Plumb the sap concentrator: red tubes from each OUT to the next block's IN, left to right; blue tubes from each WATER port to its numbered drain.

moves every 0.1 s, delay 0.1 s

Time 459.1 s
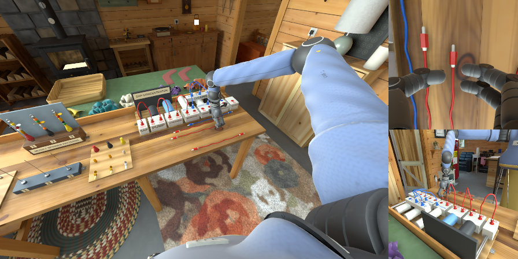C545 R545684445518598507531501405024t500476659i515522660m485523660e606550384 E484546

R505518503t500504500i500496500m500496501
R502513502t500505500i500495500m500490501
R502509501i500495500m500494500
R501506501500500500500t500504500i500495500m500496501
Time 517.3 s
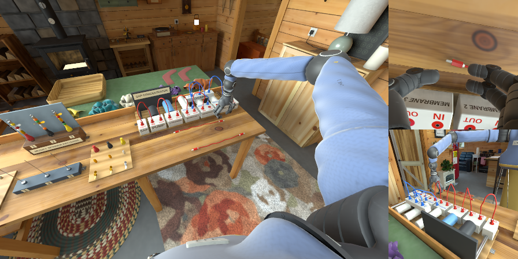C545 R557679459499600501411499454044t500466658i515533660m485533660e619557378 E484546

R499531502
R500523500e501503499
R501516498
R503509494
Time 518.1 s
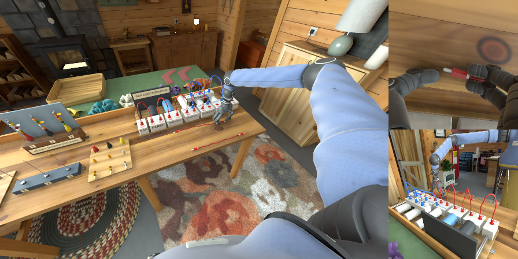C545 R558690455499600502411500454044t500466658i515533660m485533660e619563378 E484546

R499486500499494499500t500505500i500496500m500496500
R495489501498484497500t500506500i500495500m500490500
R492493499497474495500i500495500m500495500
R490496499497467494500t500504500i500495500m500495500e480479510
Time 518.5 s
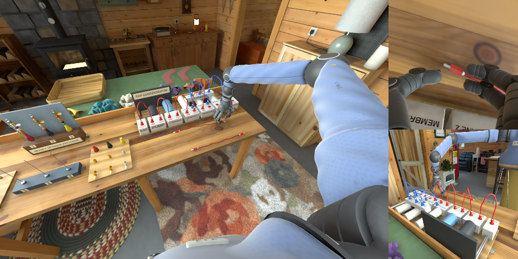C545 R557684454502600501420502440035t500470658i515529660m485527660e619560378 E484546

R490498498497465494500i500495500m500497500
R490498497497464493500t500502500i500495500
R489499496497463493500t500503500i500497500m500498500
R489499496497463494500t500500499
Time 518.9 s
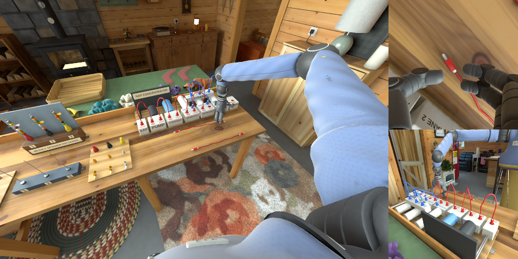C545 R552682453511599500462504408027t500473658i515523660m485523660e610553382 E484546

R490500497497465494500t500505498i500495498m500494498e482481506
R493500498497472495500t500501500i500498500m500499500e486481504
R494500499498480496500t500505498i500496498m500496498
R498502500499490498500t500499501i500502501m500502501
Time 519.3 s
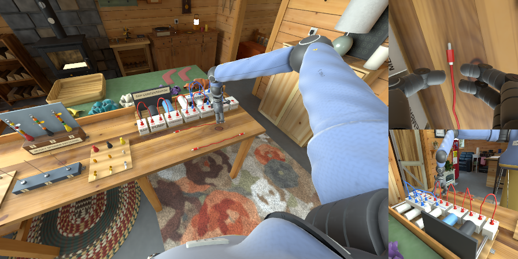C545 R549681451518598503508502400021t500476657i515520659m485520659e603548385 E484546

Rt500499501m500502501
hold
R501503502500500500500
R501503502i500501500
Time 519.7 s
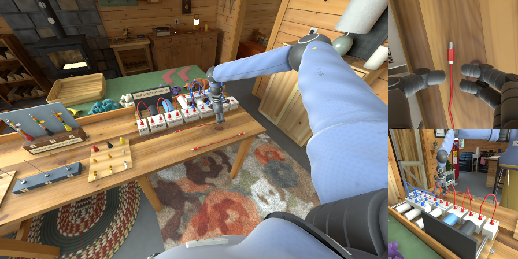C545 R548681451519598504514501401023t500476658i515522660m485522660e602547385 E484546

R503507502
R506512503
R509518505
R510521506
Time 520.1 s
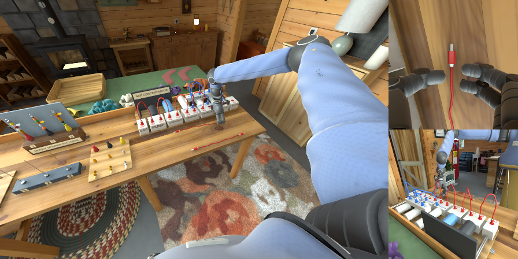C545 R550684452519598504514501401024t500476658i515522660m485522660e602548385 E484546

R508521504
R505517503t500505500i500496500m500496500
R502512502i500495500m500495500
R501509501t500505500i500495500m500495500
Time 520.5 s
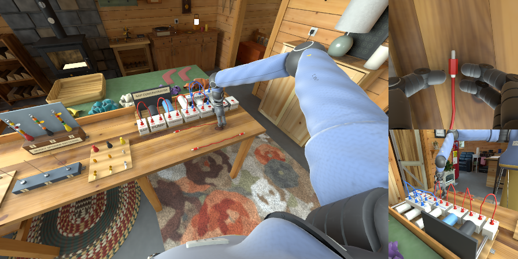C545 R553691453519598504514501401020t500478658i515521660m485520659e602553385 E484546

Rt500503500i500495500m500496501
Rt500503500i500495500m500497502
Rt500503500m500497502
Rt500503500m500497502
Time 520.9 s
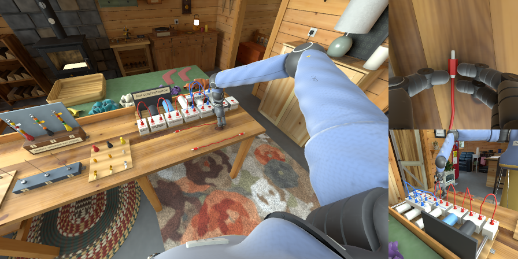C545 R553691454519598504514501401010t500482658i515515660m485515658e602554387 E484546

Rt500502499i500498499m500499501
hold
R502506502500500500500t500502499i500497499m500499501
Rt500502499m500499501
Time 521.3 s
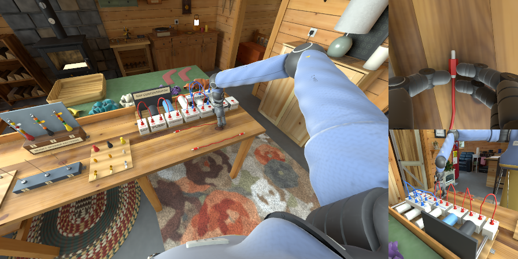C545 R553691454518598504514501401007t500484658i515514660m485514658e602554387 E484546

hold
Ri500497499
hold
R501504502
R501501502
R501495501
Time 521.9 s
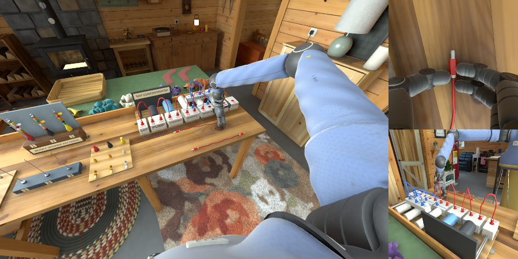C545 R553691454518598504514501401007t500484658i515513660m485514658e602554386 E484546

R501488501t500502499i500497499m500498500
R500480500501500503500t500503499i500496499
R500474499503499507500t500504498i500496498m500497499e531476487
R502470498505499514500i500495498e548471478
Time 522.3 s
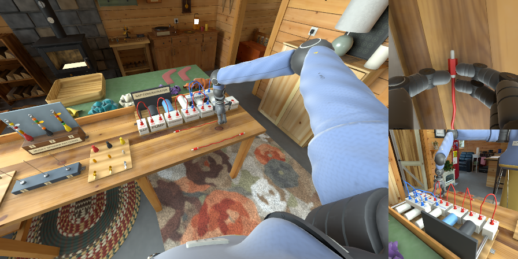C545 R553684452515599505514503401006t500484658i515513660m485513659e605550383 E484546

R501470498507498519500t500505498m500497499
R501475498508498522500t500506497i500494497m500496498
R500480499508498524500
R501483500508497525500t500507497i500493497m500496498
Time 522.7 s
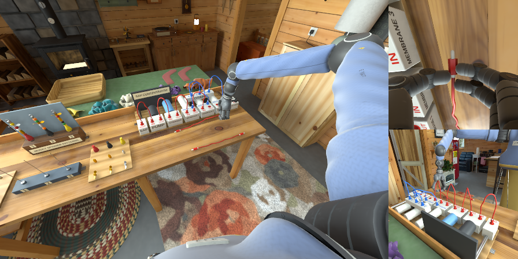C545 R552671452489598516514518403006t500485658i515513660m485513659e628544373 E484546

R501483501509497526500m500495498
R500483500510497528500t500508496i500492497
R500481500511497530500i500491496m500494497e556518447
R500477499513497533500t500509495
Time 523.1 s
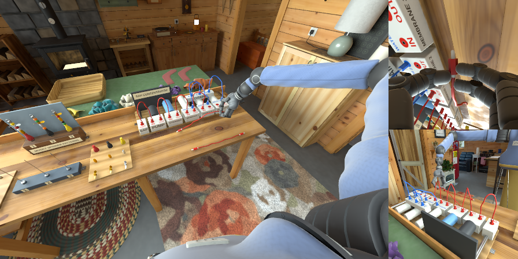C545 R550662452455584528508535407005t500485659i515513661m485512660e652551355 E484546

R499473499514496536500i500490495m500494497
R500472499514496536500
R500471500513497535500t500510494i500489495m500493496
R499471501513497533500
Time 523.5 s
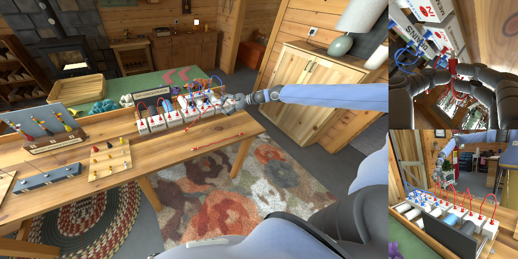C545 R548648452421548539490553416004t500485659i515513661m485511660e668561337 E484546

R498470501513497532500t500511493i500488494m500492496e504521492
R498470501512497531500
R497470501512497531500t500512493
R496469501512497531500
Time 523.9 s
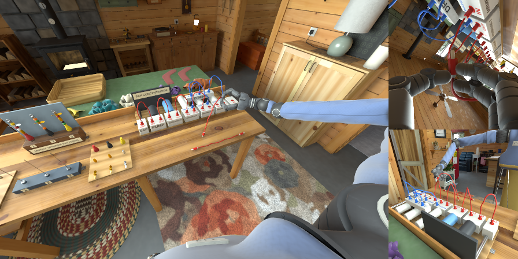C545 R547632452408503539470558425004t500485659i515513661m485510659e670570335 E484546

R494470501512497531500t500514492i500487493m500492495
R491475503510497529500
R488485505507497526500t500514491i500486493m500491495
R486500510500498517500
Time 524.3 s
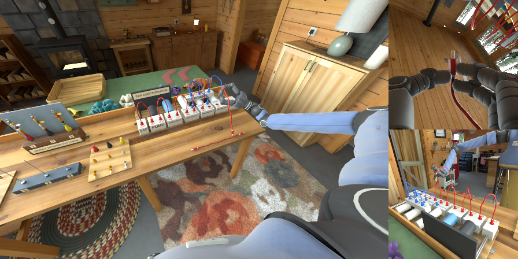C545 R544618452414462533450553431003t500486659i515513661m485510659e660588341 E484546

R486518516491498506500t500515490i500484492m500490495e485510511
R487535524480498493500
R486548530472497484500t500516489i500484491m500490494
R489553533469497479500
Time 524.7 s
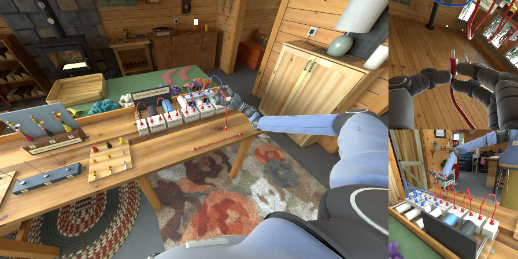C545 R538627459413466537452538421002t500486659i515513661m485508659e652596347 E484546

R491552534468497477500t500518489i500483491m500490494
R493547534470497477500
R494541532473497480500t500519488i500482490m500489494e489464520
R495531527479498484500e485470521
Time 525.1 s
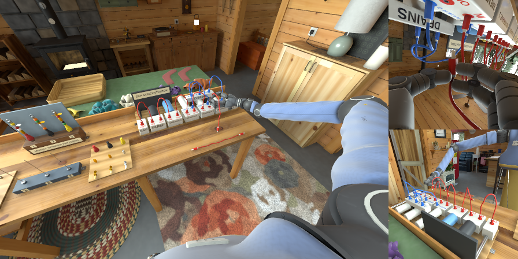C545 R533648473408509537464512408002t500486660i515513662m485508659e651585352 E484546

R496522522486499488500t500520486i500481489m500488493e487476517
R497513514492500493500
R499506508496500496500i500480488
Rt500521485m500488492
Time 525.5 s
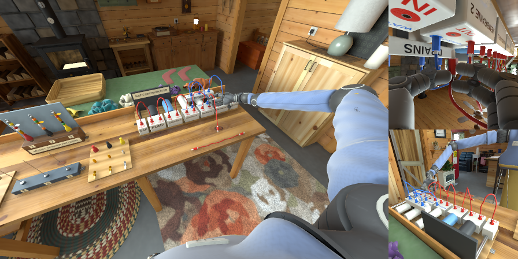C545 R532656480409527532466499406002t500486660i515513662m485508659e643578359 E484546

R499501501t500519487i500481490m500489494
Rt500520486i500480489m500488493
Rt500522484i500478488m500486492
Rt500521485i500480488m500487492
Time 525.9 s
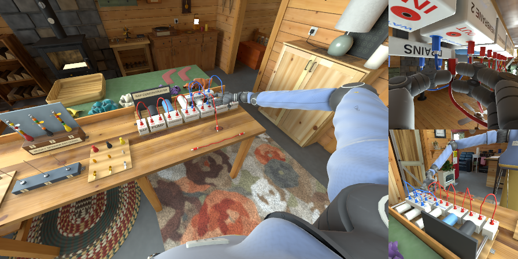C545 R531656480410528532466500406002t500486660i515513662m485507659e643577360 E484546

Rt500519487i500481490m500489494
Rt500517489i500483491m500491495
Rt500515490i500484492m500492496
R502504502499500503500t500517489i500483491m500491495
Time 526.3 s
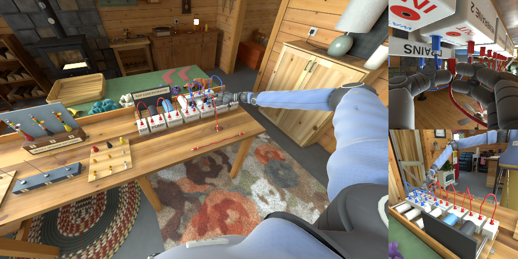C545 R532656481410528532466500406002t500486660i515513662m485508659e643577361 E484546

R503506503499501506500t500514491i500486492m500493496
R505509503498501508500t500513491m500494496
R505511502498501509500t500514491m500493496
R505513502498501508500
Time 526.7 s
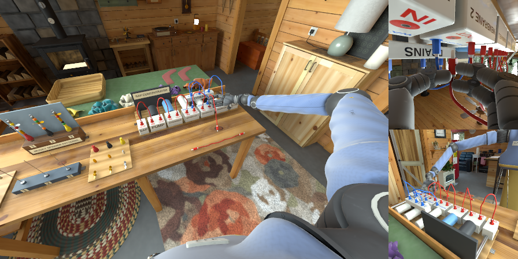C545 R533658481408521532466495406002t500486660i515512662m485508660e642583360 E484546

R503514501
R501513502i500486493m500493496
R499510501
R500509501
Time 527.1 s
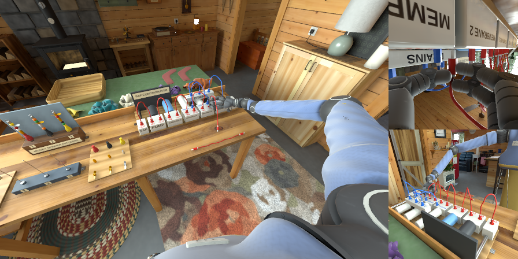C545 R533662481407517533466492406002t500486661i515512662m485508660e640590359 E484546

R501508501500501500500t500515490i500485492m500492495
R501509501t500517488i500483490m500490494
Rt500519487i500482489m500488493
Rt500521485i500480488m500487492
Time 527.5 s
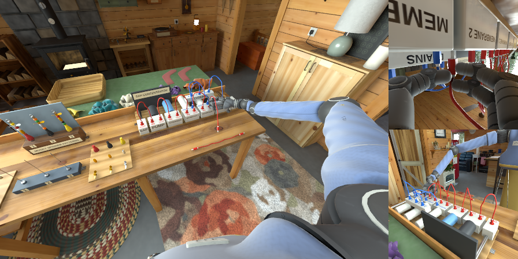C545 R534662482407516534465493407002t500486660i515512662m485508659e640591360 E484546

Rt500523483i500478486m500486491
Rt500524481i500477485m500485490
Rt500524482
hold
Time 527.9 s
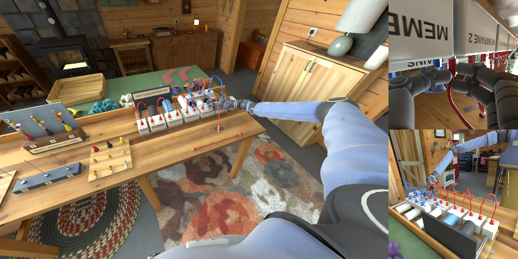C545 R533664481407516533465492407001t500486660i515513663m485507659e640592360 E484546

R502503501
R502505501
R502508501
R502510502
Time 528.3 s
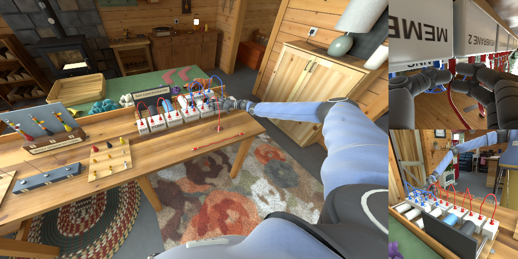C545 R533664481407516534465492407001t500486661i515513663m485507659e640592359 E484546

R502513502
R502515502
R502517502
R502516502
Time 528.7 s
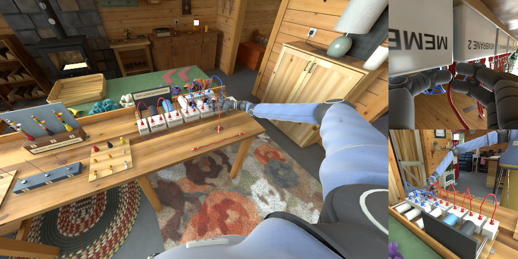C545 R534666483407516534465493407001t500486660i515513662m485507659e639594361 E484546

R502517502
hold
hold
hold
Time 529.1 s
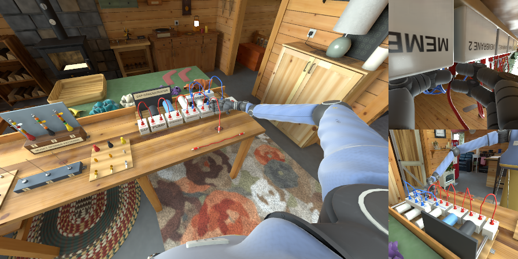C545 R534666484407515534465493407001t500487660i515513663m485507659e638595363 E484546

R502509502
R502502503
R501500503
R501500503e510482498
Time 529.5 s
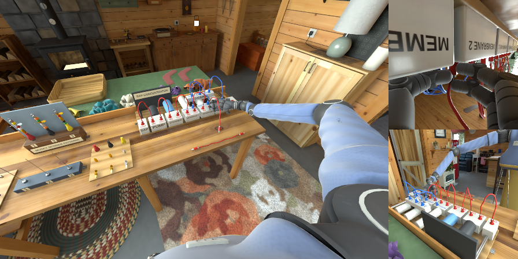C545 R535666483407516533465492407001t500487660i515514663m485507659e639595362 E484546

hold
hold
hold
R501500501i500477486
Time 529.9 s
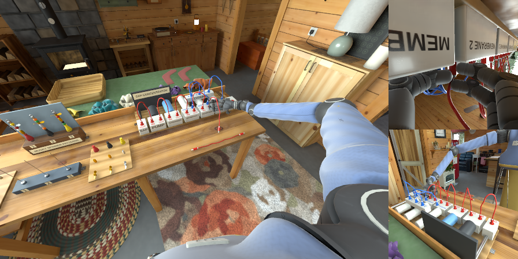C545 R533666482407516533465492407001t500487660i515514663m485507659e638593360 E484546

R501499501t500516488i500483489m500492494
Rt500501496i500498495m500505499
R502499501t500491498i500508497m500514501
R505499499t500488499i500509498m500515501
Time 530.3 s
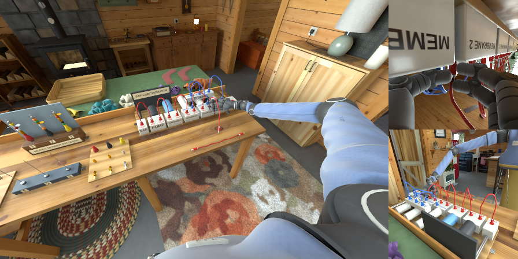C545 R533666481407516534465492407004t500486660i515514661m485511659e639592359 E484546

R510499497t500489500i500510499m500513501
R517498494t500495500i500505500m500506501
R525496490499502499500t500499500i500501500m500501500
R535493482498505498500t500501500
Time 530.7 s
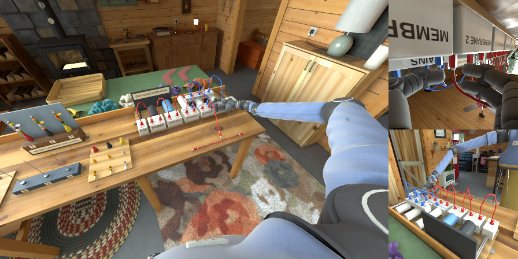C545 R538663479407517534464492407026t500475659i515524660m485524660e642590357 E484546

R542490474497507498500
R546487467496510497500m500499500
R546487462495512496500
R541488459494514495500e551463442
